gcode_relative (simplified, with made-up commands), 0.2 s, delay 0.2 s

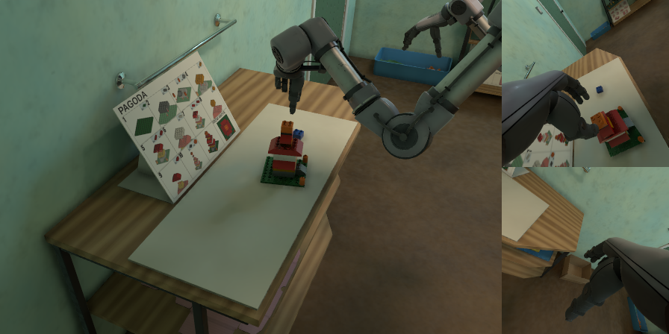R 401 -303 993, 1 -10 -100, 100 1 1, 96, tips 15 -12 123, 26 105 124, 5 106 125, -16 106 122, -40 102 103. L 508 302 1004, 2 1 -100, -51 86 -1, 52, tips 15 -13 124, 23 -80 125, 5 -81 125, -11 -41 64, -27 -37 58. Base. Camera -95 1209 1583, 52 -62 -59, -77 -64 0

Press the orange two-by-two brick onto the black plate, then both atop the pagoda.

T2 G91 G1 X-19.1 Y-3.4 Z8.7 A0.0 B0.0 C0.0 S52.4
